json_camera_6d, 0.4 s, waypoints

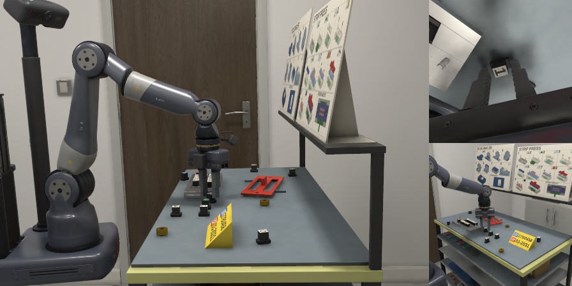R -13 136 1161, 4 99 15, 77 6 -64, 31. Base. Camera 342, -4 -99 -15
{"arm": {"position": [-0.013, 0.136, 1.161], "rotation": [0.639, -0.136, 0.757, 0.768, 0.065, -0.637], "gripper": 0.031}, "base": [0.000, 0.000, 0.000]}

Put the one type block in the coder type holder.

{"arm": {"position": [-0.012, 0.139, 1.162], "rotation": [0.639, -0.136, 0.757, 0.768, 0.064, -0.637], "gripper": 0.010}, "base": [0.000, 0.000, 0.000]}
